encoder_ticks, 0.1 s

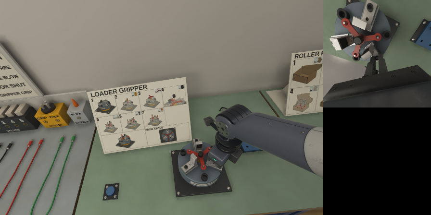R joints -28 24 95 0 61 167, 412 187 132, 0 0 -100, 66 -75 0, 11. Torso joints 524. Base. Camera 173 343 683, 69 4 -72, -4 -99 -10
1730,2318,3131,2046,2745,3943,11,524,0,0,2048

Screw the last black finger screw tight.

1729,2318,3131,2045,2744,3632,26,524,0,0,2048
